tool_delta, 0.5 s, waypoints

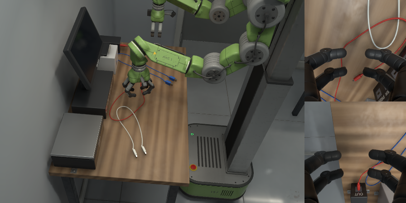R 76 960 1403, 0 100 0, -6 0 -100, 42, tips 18 -29 131, 18 29 131, -18 29 130, -18 -29 131. L -7 1003 990, 1 100 -1, -96 0 -30, 28, tips 18 23 131, 18 -22 131, -18 -22 131, -18 22 131. Base. Camera 1086, 4 73 68, 100 -6 0

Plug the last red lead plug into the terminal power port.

R500500500500500500499t500500500i500501499m500500500r500500500 L397493521499499568499t500499500i500500500m500500500r500500500 B500500500
